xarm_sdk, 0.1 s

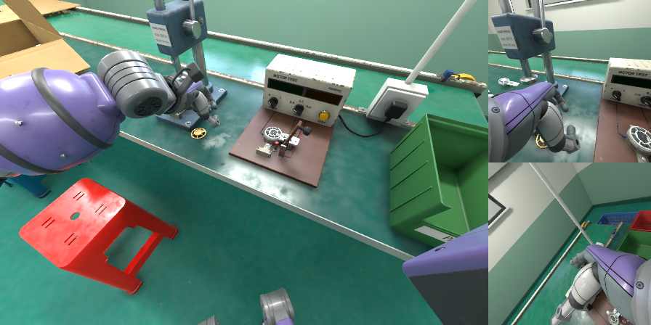R 478 -259 427, 91 8 -40, -7 -93 -35, 96, tips 15 -12 123, 21 106 124, 4 106 125, -13 107 122. L 578 -80 73, -3 -52 -85, -99 12 -3, 18, tips 17 -24 106, 17 -70 108, 6 -44 75, -10 -40 66. Camera 202 -24 370, 57 -19 -80, -32 -95 0
right.set_servo_cartesian([478.4, -259.0, 427.1, -138.7, -57.9, -41.0])
right.set_gripper_position(850)
right.move_thumb(14.9, -12.0, 123.1)
right.move_index(21.1, 105.6, 124.2)
right.move_middle(3.9, 106.3, 125.3)
right.move_ring(-12.6, 106.7, 121.6)
left.set_servo_cartesian([578.0, -79.7, 73.0, -177.7, -31.2, -98.2])
left.set_gripper_position(158)
left.move_thumb(16.5, -23.9, 106.1)
left.move_index(17.0, -70.1, 107.5)
left.move_middle(6.0, -43.5, 74.6)
left.move_ring(-10.1, -40.2, 65.7)

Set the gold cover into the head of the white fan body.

right.set_servo_cartesian([478.3, -259.1, 427.0, -138.7, -57.9, -41.0])
left.set_servo_cartesian([579.1, -75.9, 71.2, -176.7, -29.1, -101.2])
left.set_gripper_position(245)
left.move_thumb(16.0, -15.9, 107.6)
left.move_index(15.5, -78.1, 108.5)
left.move_middle(6.0, -43.6, 74.7)
left.move_ring(-10.1, -40.7, 65.8)
